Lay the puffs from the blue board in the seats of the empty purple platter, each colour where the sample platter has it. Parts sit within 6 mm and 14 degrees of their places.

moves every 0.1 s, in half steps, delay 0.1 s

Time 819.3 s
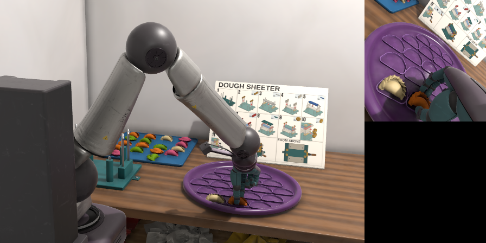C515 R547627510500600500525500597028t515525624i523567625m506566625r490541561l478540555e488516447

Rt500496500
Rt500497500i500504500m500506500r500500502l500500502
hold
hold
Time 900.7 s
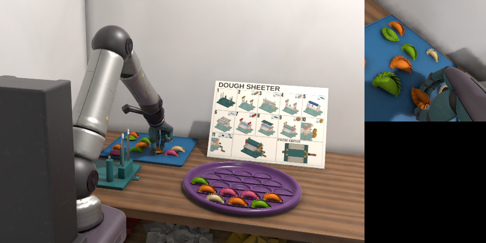C515 R484627604500600500528500596032t515522625i524568626m506569626r490541566l479539559e459521509

Rr500500497l500500498
R501486497t500507499i500497499m500498500l500500497
R501470497500502500500r500500497
R504452494500512500500t501505499l500501498
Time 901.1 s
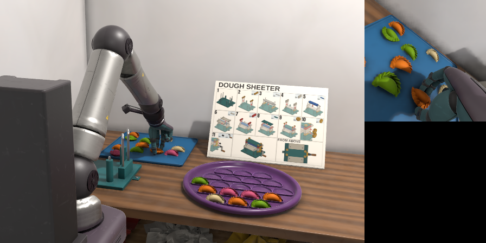C515 R484626604500600500528500596030t515524624i524568625m506569625r490541563l478539557e459521509

R507444491500526500500m500497499r500501498
R511446483500546500500
R517452477500562500500
R521462471500574500500
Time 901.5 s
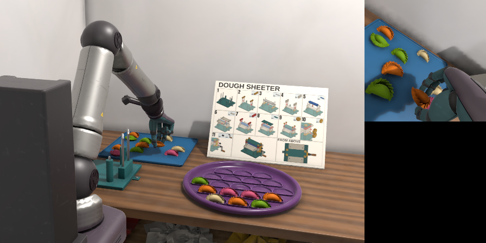C515 R485618603500600500542500591029t515524624i524568625m506569625r490541561l478540555e453519506

R528466466500578500500
R531472463500580500500
R534478460500580500500
R535484457499580498500
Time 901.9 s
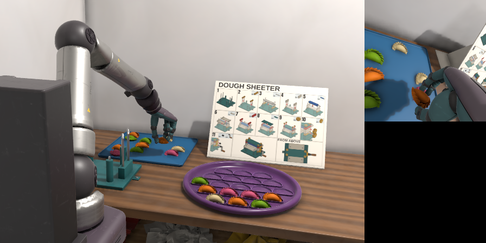C515 R489614598499600500575501566029t515524624i524568625m506568625r490541561l478540555e436519508

R537488456499580498500
R538492454499580498500
R538494454500580500500
R540496451500580500500
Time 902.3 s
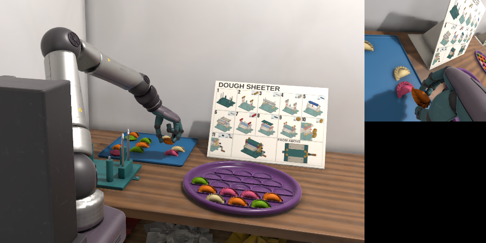C515 R494612591499600500596500529029t515525624i524568625m506568625r490541561l478540555e426524511

R540498451500580500500
R541500449497580499500
R543500448498580501500
R544500445498580501500
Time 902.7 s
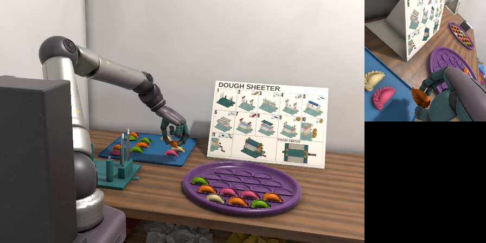C515 R500612584500600500599500486029t515525624i524568625m506568625r490541561l478540555e422530517

R545498443500578500500
R547498442500578500500
R548500440500578500500
R552500438498580501500
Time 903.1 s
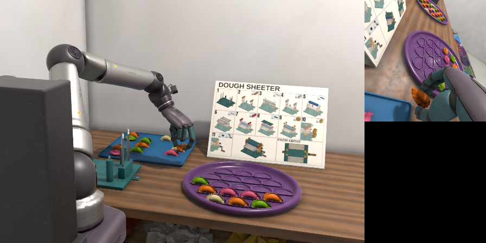C515 R507612575500600501584500446029t515525624i524568625m506568625r490541561l478540555e425535523

R555500435498580501500
R556500432498580501500
R558498427500578500500
R562500424500578500500
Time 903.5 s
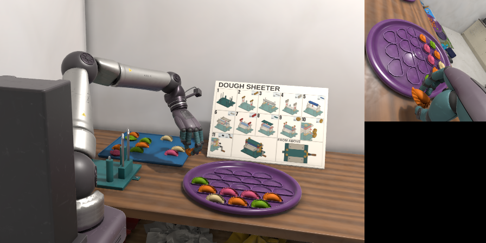C515 R515612566500600500554500416029t515525624i524568625m506568625r490541561l478540555e433541529

R566500418501578502500
R572504412499580503500
R577510408501578502500
R575522408500572500500
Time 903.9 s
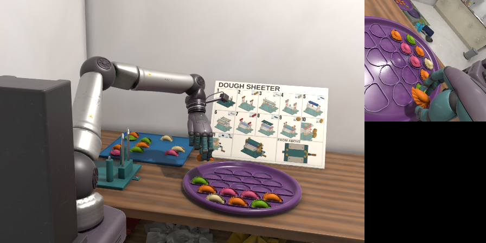C515 R526612553500600500514500401029t515525624i524568625m506568625r490541561l478540555e445544532

R566536418500560500500
R547544438500542500500
R530546459500526500500
R514532480t502504499i499497499
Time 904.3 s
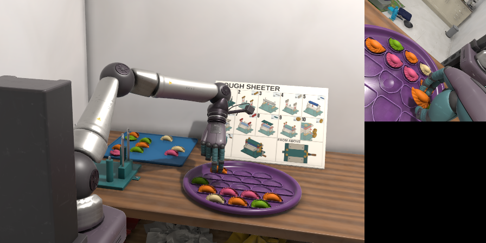C515 R535617541500600500482500402028t515525624i524568625m506568625r490541561l478540555e458548533

R505518492
hold
hold
hold
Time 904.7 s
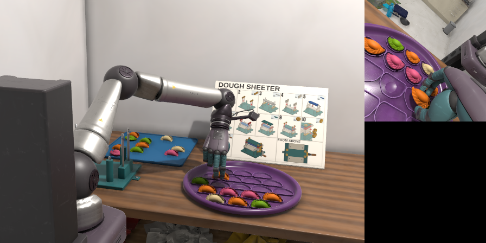C515 R537621540500600500479500402028t517525624i524568625m506568625r490541561l478540555e460550533

R499512498500498500500
R499526498500496500500
R499534498t500504500
R499530498
R499520498500498500500
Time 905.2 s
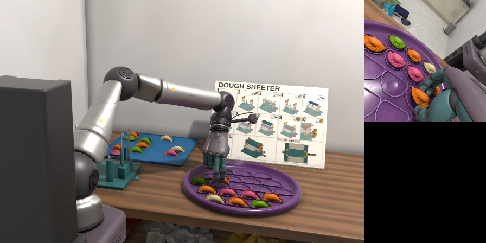C515 R537624540500600500480500402028t517525624i524567625m506568625r490541561l478540555e460551534

hold
hold
hold
hold
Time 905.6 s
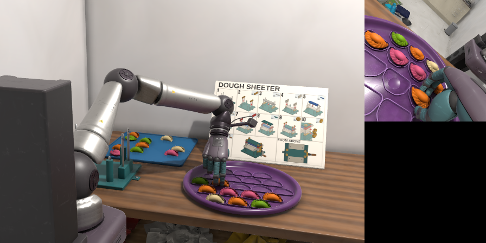C515 R537626540500600500481500402028t516525624i524567625m506568625r490541561l478540555e460552534

Rt499503499i500498500
Rt500501500i500499500m500499500
Rt500499500i500501500m500501500
Rt501497500i500503500m500503500
Rt501495500i500505500m500505500
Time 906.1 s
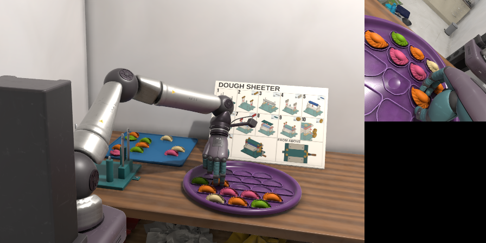C515 R537627540500600500481500402029t516524624i524568625m506568625r490541561l478540555e460552534

Rt500496500i500505500
Ri500505500m500503500
Ri500504500
R501496497i500501500
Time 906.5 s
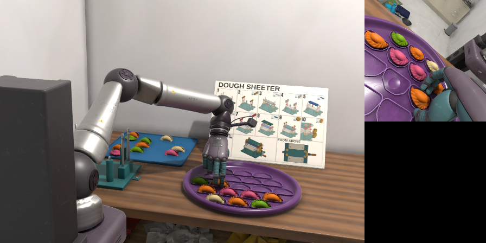C515 R537626540500600500481500402038t516520624i524573625m506572625r490541561l478540555e460552534

R501484497
R499470498500498500500i500499500
R496456501500486500500m500501500r500500502l500500502
R492448507500470500500t499500500i500501500l501499503
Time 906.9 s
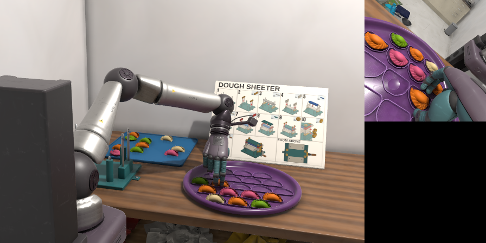C515 R537625539500600500481500402040t516519624i524574625m506573625r490541561l478540555e460552534

R488448513500450500500i500501500
R482454520500434500500r500500502l500499502
R477464525500424500500
R473472531500420500500r500500502l500500501
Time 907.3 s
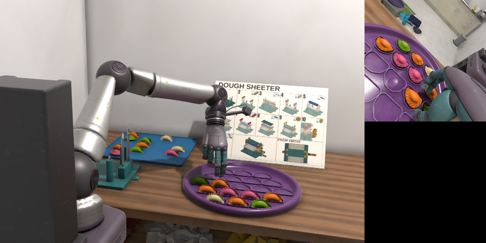C515 R535617541500600500502500400040t515519624i524574625m506574625r490541563l479539558e454546532

R470478534500418500500
R470482539500418500500r500499501e425458470
R470484541499418498500
R469488543499418498500r500499501
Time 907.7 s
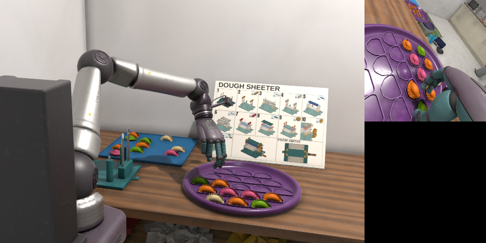C515 R531613547499600500545501410040t515519624i524574625m506574625r490541565l479539559e442538528

R469490543501418497500
R468494546502418499500
R468494546502418499500
R467498549500418500500
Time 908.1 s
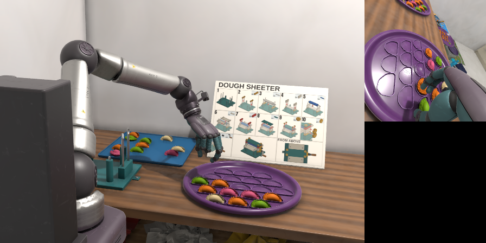C515 R526612554500600500579500438040t515519624i524574625m506574625r490540566l479539559e433532521

R467498550500418500500
R469498554500418500500
R468498557502418499500
R468498559502418499500
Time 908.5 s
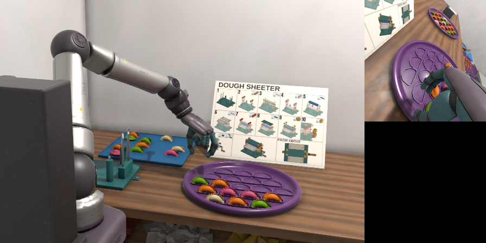C515 R521612562499600499598500478040t515519624i524574625m506574625r490540566l479539559e431525514

R469498560502418499500
R470498562502418499500
R469498567502418499500
R468498569502418499500
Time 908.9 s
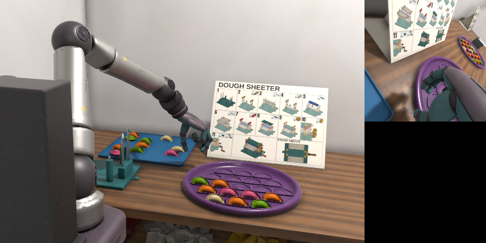C515 R516612572500600499597501522040t515519624i524574625m506574625r490540566l479539559e435519507

R468498574502418499500
R470496579503416501500
R470496586503416501500
R470496592503418501500
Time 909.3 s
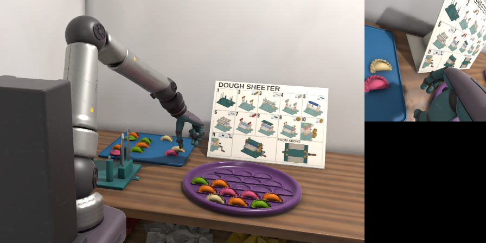C515 R511612583500600499578501562040t515519624i524574625m506574625r490540566l479539559e446516503

R472498602502418499500
R472504608503420501500
R474514610503426501500
R480524601503434501500
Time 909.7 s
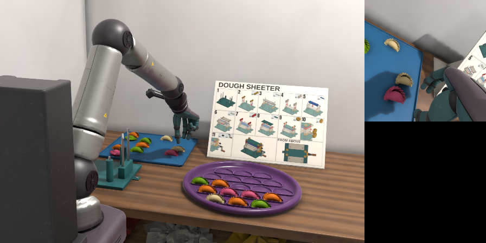C515 R507612599501600499544501590040t515519624i524574625m506574625r490540566l479539559e462518503

R485534580503452501500
R492538552501470502500
R495532527
hold
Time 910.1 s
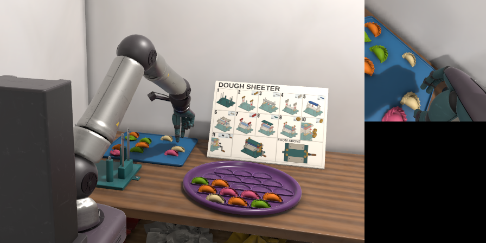C515 R504617613500600499515500599040t515519624i524574625m506574625r490540566l479539559e475528509

hold
hold
hold
hold
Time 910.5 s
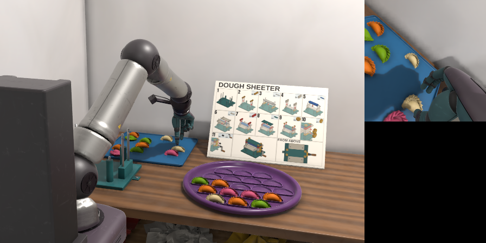C515 R504619614500600500513500599040t515519624i524574625m506574625r490540566l479539559e477530511

R499520496
R499540496
R499548496
R499540496
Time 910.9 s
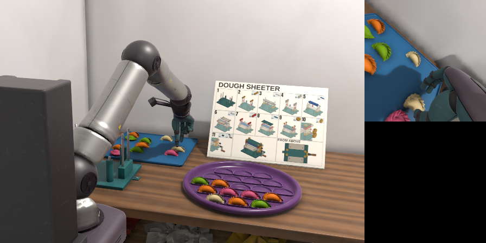C515 R503623614500600499513501599040t515519624i524574625m506574625r490540566l479539559e477530511

R499522498502498499500
hold
hold
R499500498
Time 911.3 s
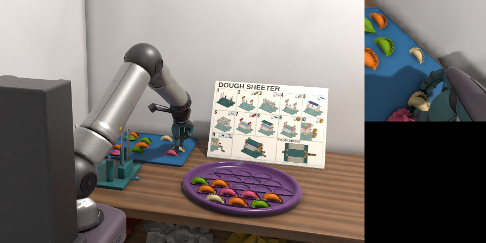C515 R503627614500600500512500599040t515519624i524574625m506574625r490540566l479539559e479532512

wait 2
Rt500505500i500496500m500495500
hold
Rt500505500i500496500m500495500
Rt500504500i500496500m500495500
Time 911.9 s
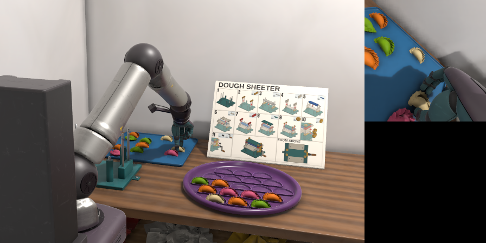C515 R503627614500600500512500599034t515523624i524571625m506571625r490540566l479539559e479532512

Rt499500500i500496500m500495500
Rt500502500i500501500m500499500
Rt500505499i500501500m500500499r500500498l500500499
Rt501506499i500500499r500500497l500500498
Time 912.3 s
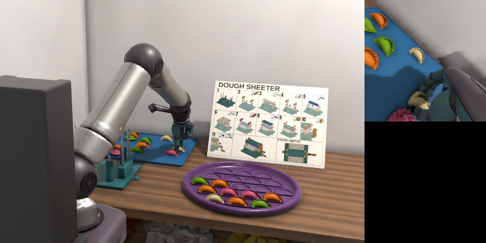C515 R503627614500600500512500599031t515523625i524569625m506567626r490540566l479539559e479532512

R501490497t500506499i500497500m500497499l500500497
R501476497r500500497
R501456491500502500500t500504499l500501498
R501436480r499501498
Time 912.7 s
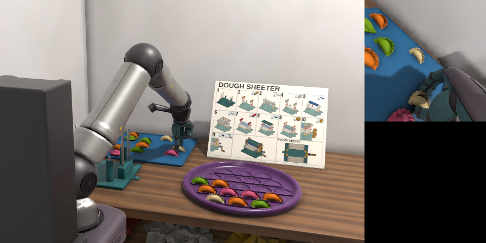C515 R503626614500600500512500599029t515525624i524569625m506568625r491540563l478539556e479532512

R506428453
R514430418500502500500
R525446384500504500500
R532464362
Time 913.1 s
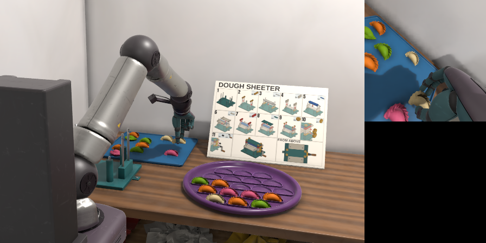C515 R504616609500600500513500599028t515525624i524569626m506568625r490541561l478540555e477525506

R542480354501504502500
R549492354499504503500
R558498357498504501500
R566500361498504501500
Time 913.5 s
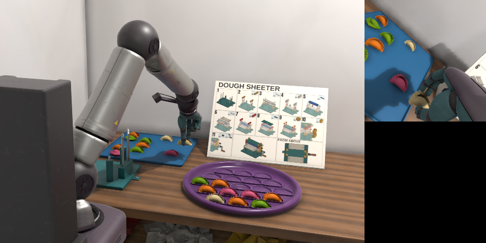C515 R510612587500600501515499599028t515525624i524569626m506567625r490541561l478540555e478516489

R574500364
R584500369500504500500
R592498374500504500500
R599500380500504500500
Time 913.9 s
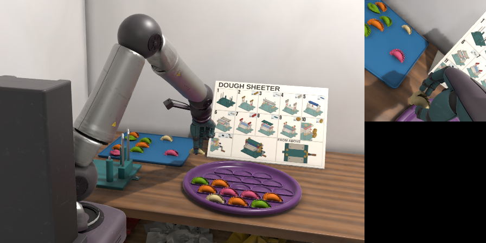C515 R521612566500600500517500599028t515526624i524569626m506567625r490541561l478540555e480513475

R605502387500504500500
R610506393
R610516404500504500500
R601528420
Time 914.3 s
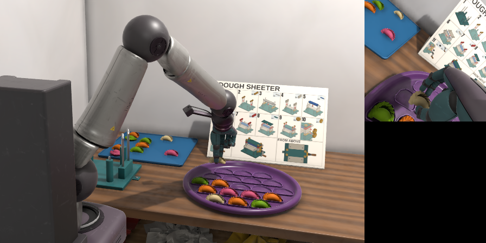C515 R537612548500600500519500598027t515526624i524569626m506567625r490541561l478540555e485514465

R580540439
R556546460498502501500
R532540477
hold
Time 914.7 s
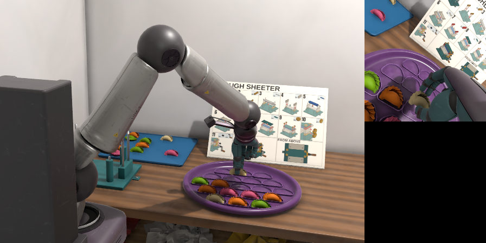C515 R551617537499600500521500598027t515526624i524569626m506567625r490541561l478540555e493518461

hold
hold
hold
hold
hold
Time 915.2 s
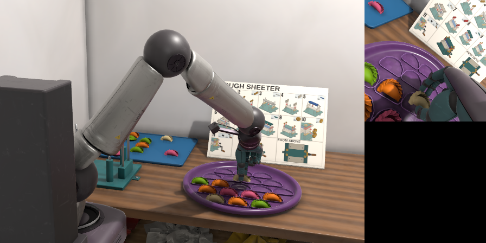C515 R553621536499600500521501598027t515526624i524569626m506567625r490541561l478540555e495520461

R497498499
R496498500
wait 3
Rt501504499
hold
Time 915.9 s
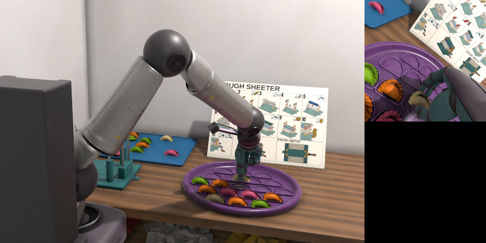C515 R553621536499600500521501598027t515526624i524569626m506567625r490541561l478540555e495520461

hold
R499514498502502499500
R499528498
R499536498
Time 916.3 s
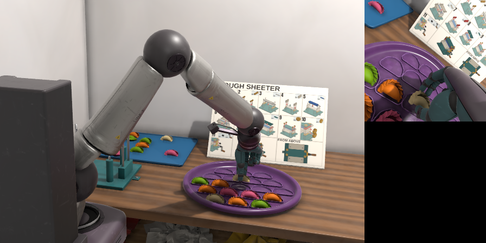C515 R553621536499600500522500598027t516526624i524569626m506567625r490541561l478540555e495520461

R497532499
R497520499
hold
hold
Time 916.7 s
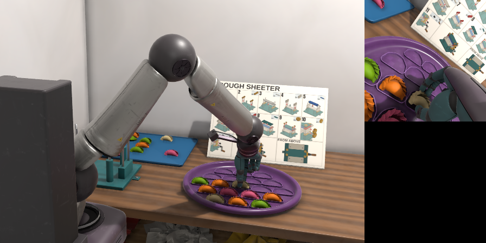C515 R553626536499600500522500598027t516526624i524569626m506567625r490541561l478540555e498522460

hold
Rt500503500
Rt500501500i500499500m500499500
Rt500499500i500501500m500501500
Rt500496500i500503500m500503500
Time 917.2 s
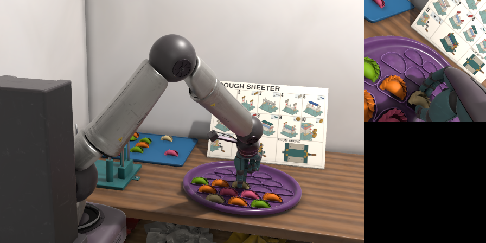C515 R553627536499600500522500598027t516526624i524569626m506567625r490541561l478540555e498522460

Rt500494500i500506500m500506500
Rt500496500i500505500m500505500
Rm500504500r500500501
Rt500499500r500500502l500500502
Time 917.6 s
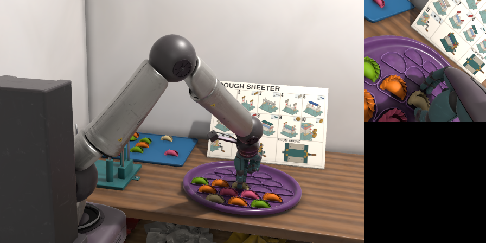C515 R553627536499600500522500598038t516521624i524574626m506573625r490541561l478540555e498522460

R499496498
R499484498499500498500r500500502
R498468501l501499501
R490448508r500500502
R480432520t500499500l501500501
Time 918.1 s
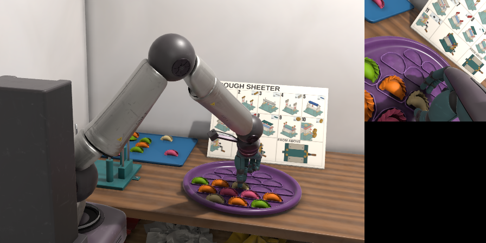C515 R553625536500600500522500598039t516520624i524575626m506574625r490541564l478540557e497522460

R458430548500502500500r500500502l500500501
R437436572500504500500l500500501
R418456594500506500500
R407472607500506500500l501499501
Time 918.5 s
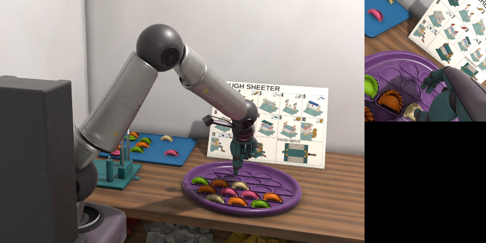C515 R548615542500600500523500597040t515520624i524575626m506574625r490540566l478540559e490517463

R405486612500506500500
R404492614500506500500
R404496614500506500500
R404498614
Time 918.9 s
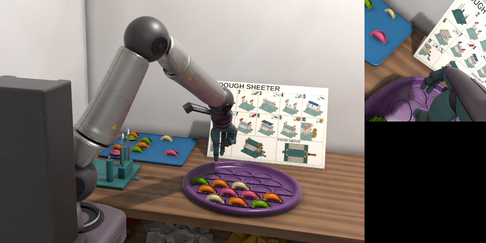C515 R534612559500600500526500597040t515520624i524575626m506574625r490540566l479539560e483514473

R404498614502506499500
R404498614502506499500
R404498614502506499500
R404498614500506500500
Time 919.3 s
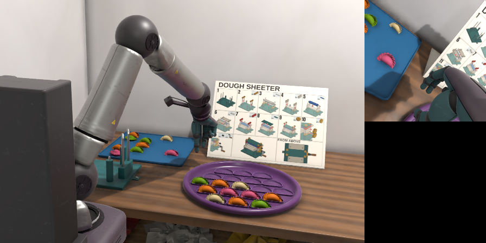C515 R519612577500600500529500596040t515520624i524575626m506574625r490540566l479539560e476514485

R404498614500506500500
R403498613
R403498613502506499500
R403498613
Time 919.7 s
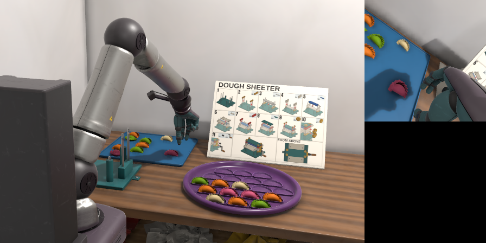C515 R505612595500600500532501595040t515520624i524575626m506574625r490540566l479539560e468517498

R404498614502506499500
R404498614500506500500
R404498614500506500500
R403498613500506500500
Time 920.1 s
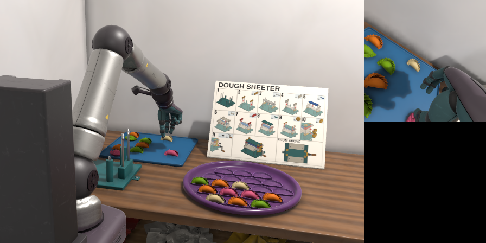C515 R490612613500600500535500594040t515520624i524575626m506574625r490540566l479539560e458522510

R403498613502506499500
R405498612502506499500
R406502614
R407506611502506499500
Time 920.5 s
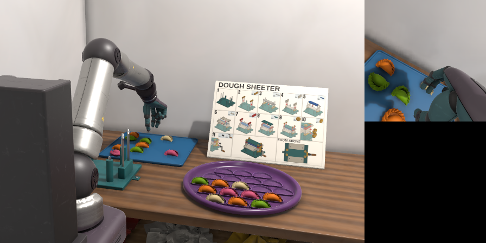C515 R475612631500600500538500593040t515520624i524575626m506574625r490540566l479539560e449532522

R414518602
R426526587500504500500
R446534562
R465536538
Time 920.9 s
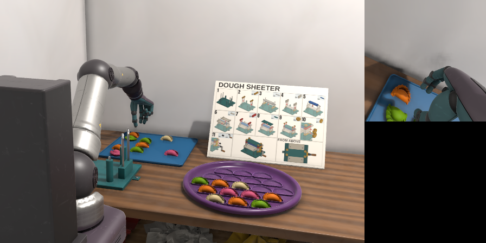C515 R461614648500600500540500592040t515520624i524575626m506574625r490540566l479539560e443549534

R483528517
hold
hold
hold
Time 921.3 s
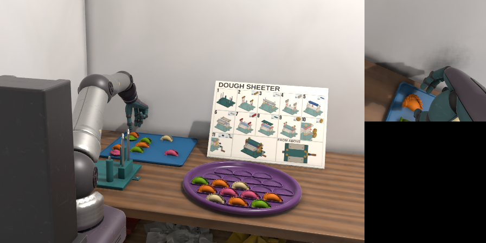C515 R457619653500600499541501591040t515520624i524575626m506574625r490540566l479539560e442558539

hold
hold
R503498497
R505498496
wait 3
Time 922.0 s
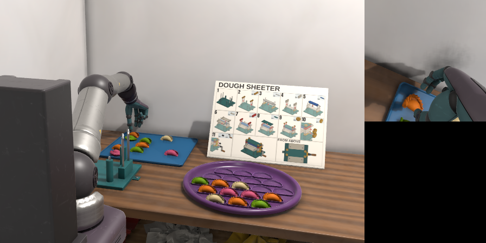C515 R457619653500600500541500591040t515520624i524575626m506574625r490540566l479539560e442558539

hold
R501518497
R501536497502500499500
R501544497
R501538497
